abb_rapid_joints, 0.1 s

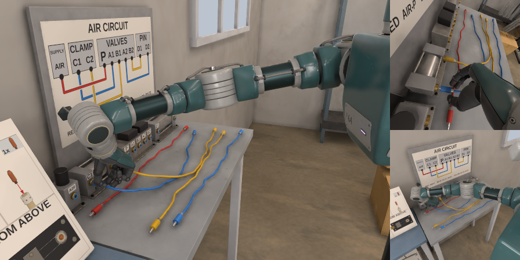R joints 78 -1 -83 45 54 -109 165, 661 -17 45, 31 2 -95, -43 -89 -16, 21, tips 15 29 124, 24 65 126, 7 64 125, -10 41 65, -22 39 58. Torso joints 720. Base. Camera 356 611 454, 12 -92 -37, -99 -12 0
MoveAbsJ [77.6,-1.4,-83.0,44.9,54.0,-108.6,165.1], vmax, fine, tool0;
g_MoveTo 20.9;
Set_thumb [15.0,28.6,124.0];
Set_index [24.1,64.5,125.6];
Set_middle [6.7,64.5,125.4];
Set_ring [-9.9,40.6,65.1];
Set_little [-21.8,39.2,58.0];
Set_torso [720.2];
Set_base [0.0,0.0,0.0];

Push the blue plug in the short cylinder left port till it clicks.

MoveAbsJ [76.9,-0.9,-82.2,46.7,53.6,-109.3,170.6], vmax, fine, tool0;
g_MoveTo 21.0;
Set_thumb [15.1,28.4,124.1];
Set_index [24.0,63.9,125.1];
Set_middle [6.7,63.9,125.2];
Set_ring [-9.9,40.6,65.7];
Set_little [-21.2,39.2,59.1];
